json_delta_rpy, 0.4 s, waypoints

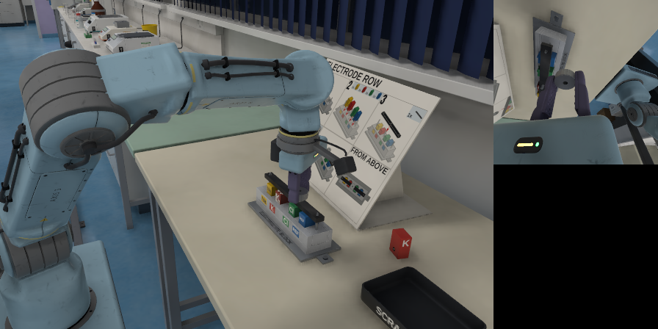R 488 -200 136, 0 0 -100, -85 -53 0, 29. Base. Camera 153 -728 484, 38 82 -43, 91 -42 -1

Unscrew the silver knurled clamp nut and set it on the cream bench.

{"arm": {"position": {"x": -30.0, "y": -50.7, "z": -33.3}, "rotation": {"roll": 0.0, "pitch": 0.0, "yaw": -29.4}, "grip": 0.00}, "base": {"forward": 0.0, "left": 0.1, "turn_left": 0.0}}
